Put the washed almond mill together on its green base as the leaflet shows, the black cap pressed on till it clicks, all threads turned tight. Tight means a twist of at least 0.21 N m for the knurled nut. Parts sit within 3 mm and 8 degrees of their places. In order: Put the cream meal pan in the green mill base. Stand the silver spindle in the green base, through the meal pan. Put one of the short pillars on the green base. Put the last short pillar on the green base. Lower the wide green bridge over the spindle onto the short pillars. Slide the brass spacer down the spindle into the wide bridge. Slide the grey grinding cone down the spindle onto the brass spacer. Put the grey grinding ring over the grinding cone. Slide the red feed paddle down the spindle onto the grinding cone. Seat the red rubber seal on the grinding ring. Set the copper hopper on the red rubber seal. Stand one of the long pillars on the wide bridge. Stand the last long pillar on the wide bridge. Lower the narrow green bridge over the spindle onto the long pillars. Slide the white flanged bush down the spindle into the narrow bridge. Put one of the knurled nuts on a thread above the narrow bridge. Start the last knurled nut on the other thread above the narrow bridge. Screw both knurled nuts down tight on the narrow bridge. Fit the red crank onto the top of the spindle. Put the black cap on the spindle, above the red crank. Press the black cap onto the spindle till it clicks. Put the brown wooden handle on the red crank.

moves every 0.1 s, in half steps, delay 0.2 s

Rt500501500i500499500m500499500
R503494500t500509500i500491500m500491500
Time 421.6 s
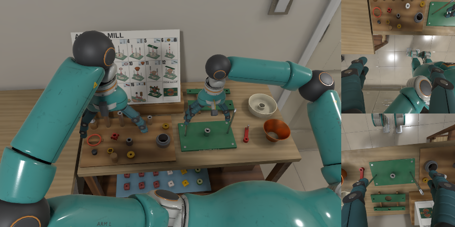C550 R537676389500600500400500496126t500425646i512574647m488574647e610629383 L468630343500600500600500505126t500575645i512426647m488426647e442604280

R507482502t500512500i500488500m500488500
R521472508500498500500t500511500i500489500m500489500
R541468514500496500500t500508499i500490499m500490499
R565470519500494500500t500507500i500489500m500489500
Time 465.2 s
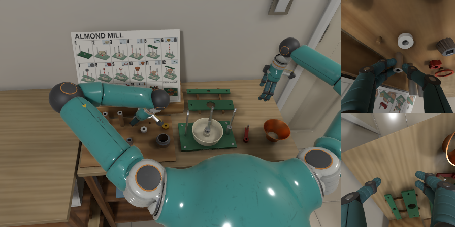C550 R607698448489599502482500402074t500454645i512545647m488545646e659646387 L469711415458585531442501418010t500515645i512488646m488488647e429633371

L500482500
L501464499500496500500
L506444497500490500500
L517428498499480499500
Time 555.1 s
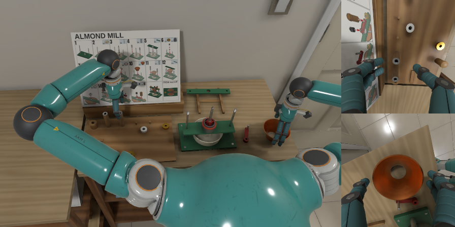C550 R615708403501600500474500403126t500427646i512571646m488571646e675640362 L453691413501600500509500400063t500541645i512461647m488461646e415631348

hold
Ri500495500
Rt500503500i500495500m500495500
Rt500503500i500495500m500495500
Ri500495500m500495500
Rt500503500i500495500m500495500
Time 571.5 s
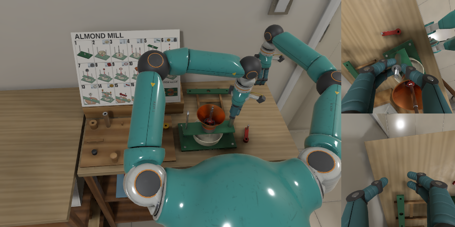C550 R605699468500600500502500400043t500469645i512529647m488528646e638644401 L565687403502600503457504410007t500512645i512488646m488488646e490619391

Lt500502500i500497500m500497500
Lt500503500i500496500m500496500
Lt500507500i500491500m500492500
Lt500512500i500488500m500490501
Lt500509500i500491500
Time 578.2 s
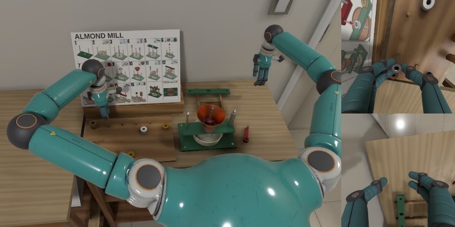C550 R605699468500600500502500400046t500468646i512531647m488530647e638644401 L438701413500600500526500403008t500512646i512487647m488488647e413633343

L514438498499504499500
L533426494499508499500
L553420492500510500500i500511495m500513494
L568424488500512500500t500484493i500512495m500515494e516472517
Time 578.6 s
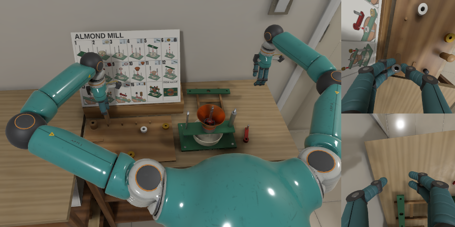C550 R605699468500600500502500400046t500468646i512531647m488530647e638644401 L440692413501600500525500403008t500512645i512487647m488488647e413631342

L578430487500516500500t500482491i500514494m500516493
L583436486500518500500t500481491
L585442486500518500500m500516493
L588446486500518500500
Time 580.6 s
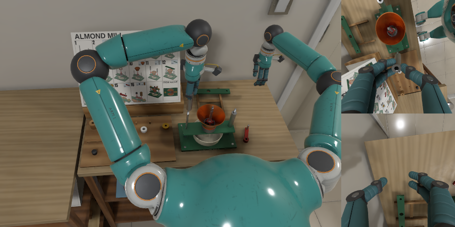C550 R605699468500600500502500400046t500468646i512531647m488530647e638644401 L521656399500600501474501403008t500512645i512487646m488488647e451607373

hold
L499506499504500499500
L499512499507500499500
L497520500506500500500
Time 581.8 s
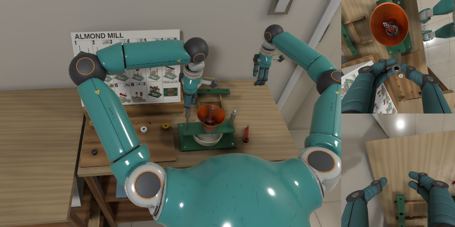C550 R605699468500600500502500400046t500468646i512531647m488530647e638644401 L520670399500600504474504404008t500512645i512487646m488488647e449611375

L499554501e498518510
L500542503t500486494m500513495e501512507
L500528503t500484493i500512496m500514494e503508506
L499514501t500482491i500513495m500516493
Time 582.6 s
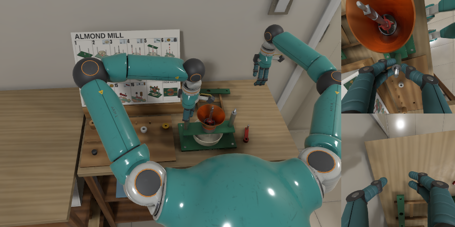C550 R605699468500600500502500400046t500468646i512531647m488530647e638644401 L520687399500600504474504404007t500512645i512488646m488489647e448617379

Lt500495498i500503499m500504498
Lt500501500i500499500m500499500
Lt500502500i500498500m500498500
Lt500503500i500497500m500497500
Lt500504500i500496500m500496500
Lt500512500i500487500m500487500
Lt500514500i500486500m500485500
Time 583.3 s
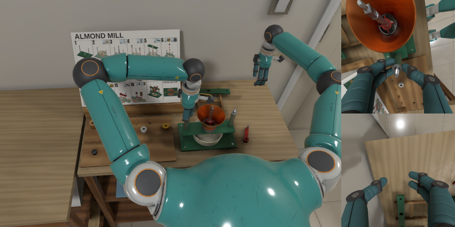C550 R605699468500600500502500400046t500468646i512531647m488530647e638644401 L520687399500600504474504404014t500516646i512485646m488486647e448617379

Li500489500
Li500495500
hold
hold
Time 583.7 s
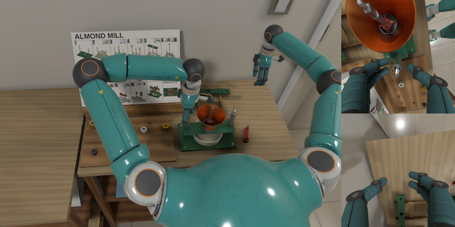C550 R605699468500600500502500400046t500468646i512531647m488530647e638644401 L520687399500600504474504404041t500529646i512472647m488472647e448617379

R500498500
R497488500 L500490500
R492478500 L500476500
R472470499 L487464501500498500500
R451466497 L470462503500494500500
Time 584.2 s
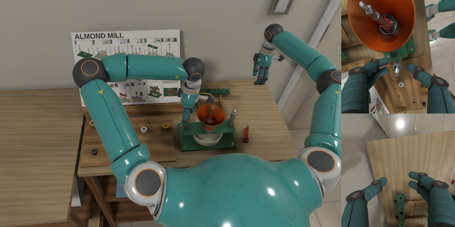C550 R605697468500600500502500400046t500468646i512531647m488530647e637644401 L520685399500600504474504404043t500531646i512471647m488471647e448617379

R425474496500498500500e459482514 L445480508499490499500
R408486496e447486517 L423502512497486500500
R397498495 L409524514497482500500
R397508495 L408536516497480500500
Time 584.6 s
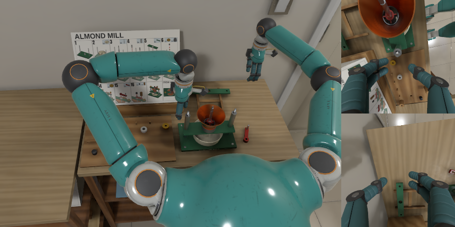C550 R593691468500600500503500400046t500468646i512531647m488530647e632641403 L512680401501600503479503402043t500531646i512471647m488471647e443616374

R400520496 L412548514497478500500e445530459
R400526496 L416554513499478501500e455524460
R405534496 L422560513499480501500
R411542496 L428568511497482500500
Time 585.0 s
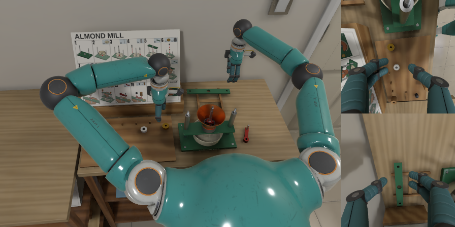C550 R570694467500600499503499400046t500468646i512531647m488530647e617642408 L492688404501600501495501400043t500531646i512471647m488471647e429622365

R432550498 L447566508499486499500
R455552499 L464560506500490500500
R477542499e482516501 L483546502
R492530500 L496532501
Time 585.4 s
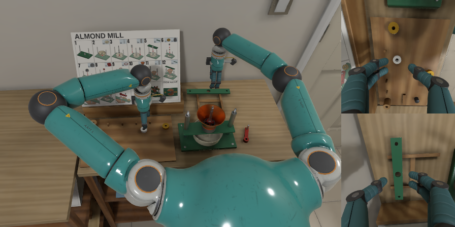C550 R553703466500600499503499400046t500468646i512531647m488530647e603647410 L479702406501600500507500400043t500531646i512471647m488471647e422629359

R499516501
L500504500
hold
hold
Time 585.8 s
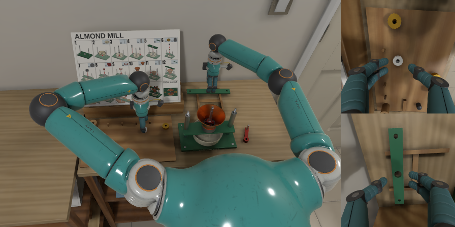C550 R551709466500600500503500400046t500468646i512531647m488530647e600650410 L477708406501600500508500400043t500531646i512471647m488471647e421631360

R501506499501500501500
R503516500
R501528501
R501532501501500499500
R500530500
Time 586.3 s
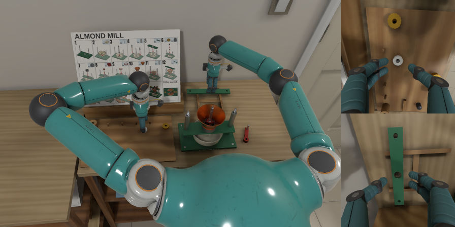C550 R551711466499600500503500400046t500468646i512531647m488530647e601650410 L477708406501600500508500400043t500531646i512471647m488471647e421631359

R500520500
R500510500
hold
hold
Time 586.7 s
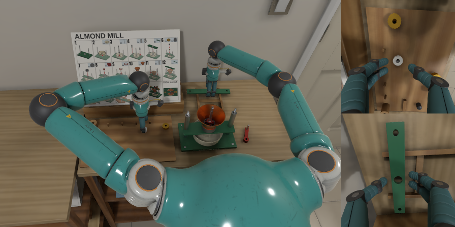C550 R551716466500600501503501400046t500468646i512531647m488530647e601654410 L477708406501600500508500400043t500531646i512471647m488471647e421631359

hold
Rt500505500i500495500m500494500
hold
Rt500505500i500495500
Rt500505500i500495500m500494500
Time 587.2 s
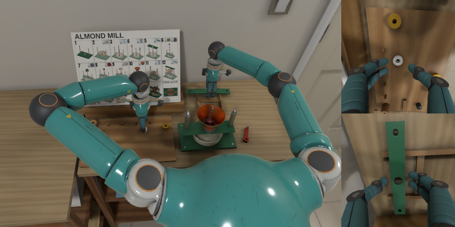C550 R552717466500600501503501400042t500470646i512529647m488528647e601654410 L477708406501600500508500400043t500531646i512471647m488471647e421631359

Rt500505500i500495500m500494500
Rt500505500i500495500
Rt500505500i500495500m500494500
Rt500501500i500495500m500500499
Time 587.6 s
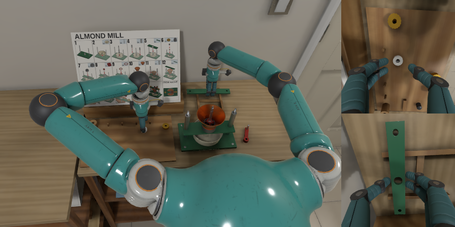C550 R552717466500600501503501400030t500476646i512523647m488522647e601654410 L477708406501600500508500400043t500531646i512471647m488471647e421631359

Rt500505498i500496498m500495498
Rt500516494i500489496m500487495
Rt500526489i500482493m500480493
Rt500528487i500480492m500478492
R499492499i500479492
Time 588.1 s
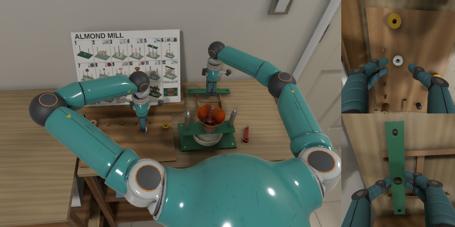C550 R552717466500600501503501400025t500478645i512520646m488520646e601654410 L477708406501600500508500400043t500531646i512471647m488471647e421631359

R499480499
R500460494t500526488m500478491
R498442486
R497424470e526452495
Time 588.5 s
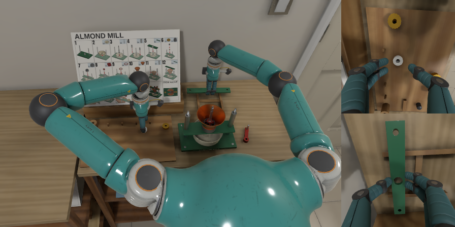C550 R551714466500600501503501400024t500479645i512520646m488520646e601653410 L477708406501600500508500400043t500531646i512471647m488471647e421631359

R494414453500498500500e534446493
R495412439e536448491
R491416429500498500500e534452490
R490422425e532456487
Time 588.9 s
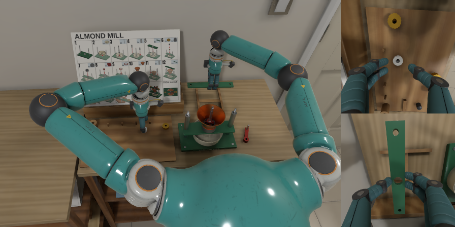C550 R550698458500600501504501400024t500479645i512520646m488520646e606644409 L477708406501600500508500400043t500531646i512471647m488471647e421632359

R490428419497496500500e526460487
R488428415e522456485
R489436412499498499500
R489438409499498499500
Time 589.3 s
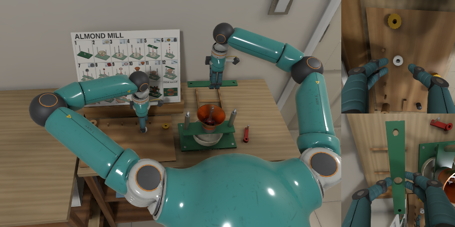C550 R548681441500600501506501400024t500479645i512520646m488520646e613634407 L477708406501600500508500400043t500531646i512471647m488471647e421632359

R487444408497496500500
R487448405e505462485
R487460405
R488476415
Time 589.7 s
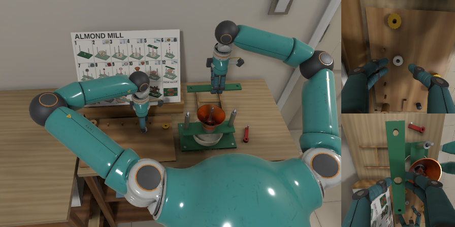C550 R546668421500600501508501400024t500479645i512520646m488520646e616626404 L477708406501600500508500400043t500531646i512471647m488471647e421631359

R491498429500498500500
R494516453
R496526479
R499522496497500500500
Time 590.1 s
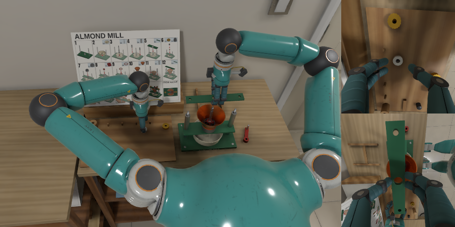C550 R544665404500600502509502400024t500479645i512520646m488520646e617621401 L477708406501600500508500400043t500531646i512471647m488471647e421631359

R499512501
hold
hold
hold
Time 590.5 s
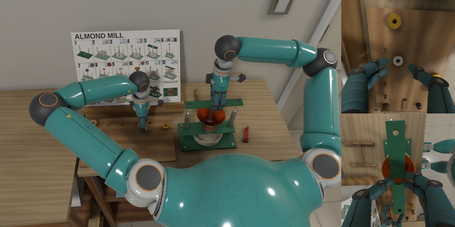C550 R543668402500600501509501400024t500479645i512520646m488520646e617623402 L477708406501600500508500400043t500531646i512471647m488471647e421631359

R500506500499500501500e509498497
R499514501497500503500
R500522503
R501526501
R500530500
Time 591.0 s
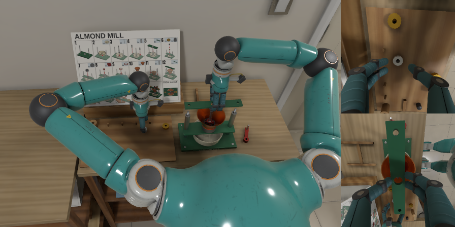C550 R543670402499600500509500400024t500479645i512520646m488520646e617623402 L477708406501600500508500400043t500531646i512471647m488471647e421632359

R500530500
R500526500
R500518500
R499510499
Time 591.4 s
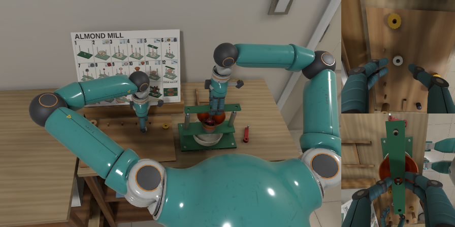C550 R543676403499600499509499400024t500479645i512520646m488520646e618626403 L477708406501600500508500400043t500531646i512471647m488471647e421632359

hold
R500500500
hold
hold
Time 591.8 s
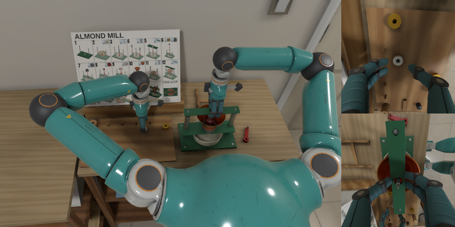C550 R543679403499600499509499400024t500479645i512520646m488520646e618628404 L477708406501600500508500400043t500531646i512471647m488471647e421632359

R500504500499500501500
R500510500
R500516500499500501500
R500518500
R500512500
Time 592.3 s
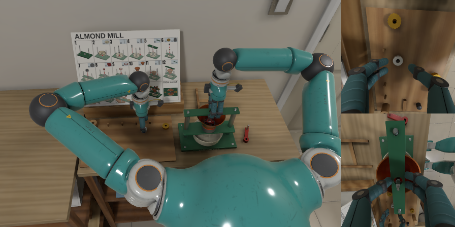C550 R543681403498600499509499400024t500479645i512520646m488520646e618629404 L477708406501600500508500400043t500531646i512471647m488471647e421632359

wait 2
R500502500t500513495i500489496m500488496
Rt500500501i500499500m500499500
Rt500499500i500501500m500501500
Rt500498500i500503500m500503500
Rt500497499i500504500m500504500
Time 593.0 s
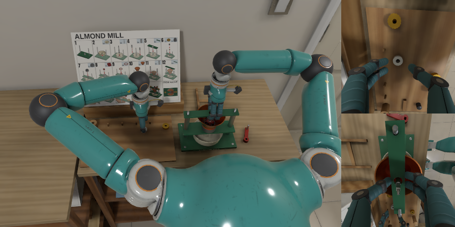C550 R543683403498600498509498400026t500477645i512521646m488521647e618630405 L477708406501600500508500400043t500531646i512471647m488471647e421632359

Rt500494500i500507500m500508500
Rt500494500m500506500
hold
hold
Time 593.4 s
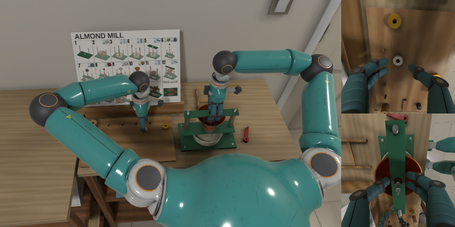C550 R543683403498600498509498400036t500473645i512526647m488526647e618630405 L477708406501600500508500400043t500531646i512471647m488471647e421632359

hold
R500492500 L500504500500498500500
R500480500 L500512500
R508466500500498500500e507476490 L500522500
R524452502500494500500 L500532500
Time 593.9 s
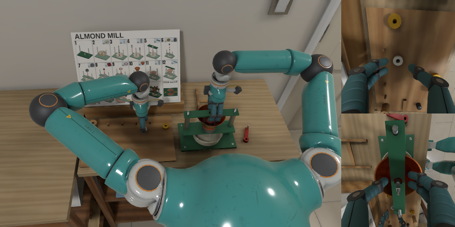C550 R543682403498600498509498400042t500470645i512529647m488529647e618630405 L477708406501600500509500400043t500531646i512471647m488471647e421632359

R549444503500490500500 L500532500
R575446504500486500500 L499526499
R592452504501482499500 L500516500
R600458504500480497500e582494461
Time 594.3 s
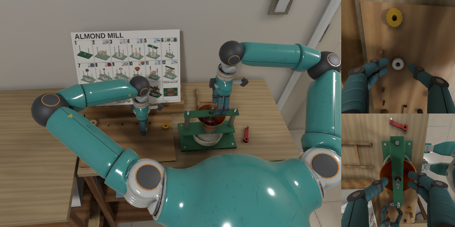C550 R548673403498600498513498401042t500470645i512529647m488529647e623625402 L477714406501600500509500400043t500531646i512471647m488471647e421634361

R603466505500478497500e583496454
R606472505501476499500
R606478505501478499500
R606482505501478499500
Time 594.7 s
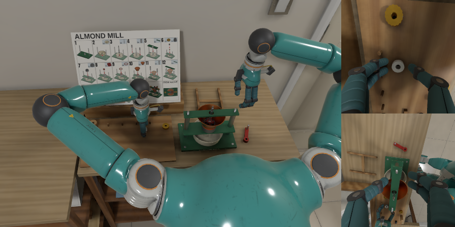C550 R570663404499600499527499404042t500470645i512529647m488529647e641624393 L477716406501600500509500400043t500531646i512471647m488471647e421635361

R606492505500478497500
R606500505500480497500e569512430
R595510504501484499500e560510430 Le503494500
R575524504501488499500e546510441
